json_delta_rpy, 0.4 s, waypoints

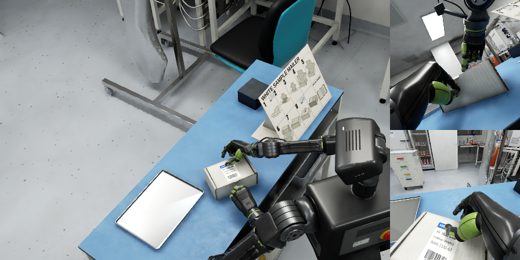R 555 255 94, 3 66 -75, 97 15 17, 14, tips 20 27 124, 15 70 125, 7 43 75, -10 41 66, -21 39 59. L 426 252 51, 83 14 -54, -51 -20 -84, 0, tips 11 -44 123, 17 -50 125, 7 -45 63, -10 -43 56, -22 -41 51. Base. Camera -613 558 1593, 67 -11 -73, -27 -96 -11

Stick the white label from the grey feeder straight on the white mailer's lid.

{"right": {"position": {"x": -22.3, "y": -3.0, "z": -14.4}, "rotation": {"roll": -0.5, "pitch": 0.0, "yaw": -0.2}, "grip": 0.20, "thumb": {"thumb_x": -10.2, "thumb_y": -5.5, "thumb_z": 1.1}, "index": {"index_x": 0.2, "index_y": -0.8, "index_z": 0.0}, "middle": {"middle_x": 0.0, "middle_y": 0.0, "middle_z": 0.1}, "ring": {"ring_x": 0.0, "ring_y": 0.0, "ring_z": 0.1}, "little": {"little_x": 0.5, "little_y": 0.0, "little_z": -0.4}}, "left": {"position": {"x": 1.8, "y": 1.5, "z": -1.3}, "rotation": {"roll": -0.1, "pitch": 0.1, "yaw": 0.0}, "thumb": {"thumb_x": 8.5, "thumb_y": -29.9, "thumb_z": -16.7}, "index": {"index_x": 6.6, "index_y": 30.7, "index_z": -18.7}, "middle": {"middle_x": 0.0, "middle_y": 0.0, "middle_z": -0.1}, "ring": {"ring_x": -0.2, "ring_y": -0.3, "ring_z": -0.2}, "little": {"little_x": 0.8, "little_y": 0.9, "little_z": 0.7}}, "base": {"forward": 0.1, "left": 0.0, "turn_left": 0.0}}
